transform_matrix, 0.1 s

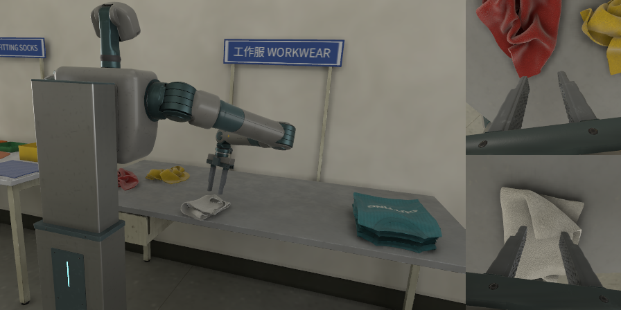R 489 -231 879, -18 9 -98, -30 -95 -4, 52. L 590 269 971, 0 0 -100, 82 -58 0, 46. Base. Camera -874 -691 1375, 94 26 -22, 28 -96 5
right matrix: 0.938 -0.296 -0.179 0.489 -0.283 -0.954 0.095 -0.231 -0.199 -0.038 -0.979 0.879; gripper: 0.052
left matrix: 0.579 0.815 0.001 0.590 0.815 -0.579 0.002 0.269 0.003 0.000 -1.000 0.971; gripper: 0.046
base: 0.000 0.000 0.000

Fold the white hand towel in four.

right matrix: 0.982 -0.159 -0.100 0.481 -0.160 -0.987 0.001 -0.221 -0.099 0.015 -0.995 0.875
left matrix: 0.579 0.815 0.001 0.590 0.815 -0.579 0.001 0.269 0.002 0.001 -1.000 0.971
base: 0.000 0.000 0.001
